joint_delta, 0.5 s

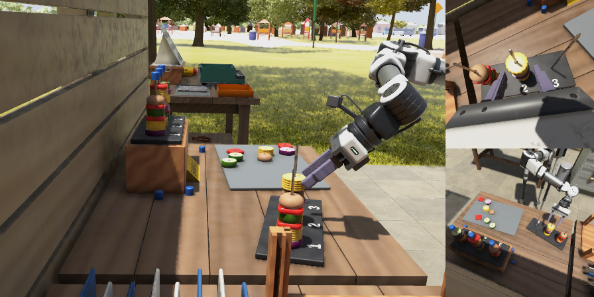R joints 38 103 -98 99 -124 83 96, 885 16 113, 61 -36 -71, -51 -86 1, 56. Torso joints 569. Base. Camera 1359 780 403, -34 -90 -26, -94 34 3

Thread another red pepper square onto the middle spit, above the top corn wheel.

R611516520626499500515497 B500500500
